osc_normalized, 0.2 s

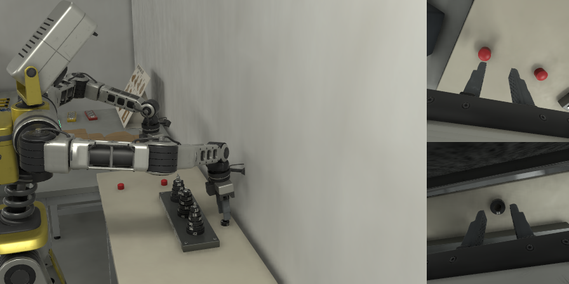R 578 -115 42, 12 0 -99, -1 -100 0, 40. L 456 348 61, 1 -1 -100, 28 -96 1, 39. Base. Camera 51 -1527 813, 31 89 -33, 94 -33 0

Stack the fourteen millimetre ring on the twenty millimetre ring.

[0.000, 0.000, 0.000, 0.000, 0.000, 0.000, 0.27, -0.005, 0.134, -0.082, 0.000, 0.017, 0.019, 0.30, 0.000, 0.000, 0.000]
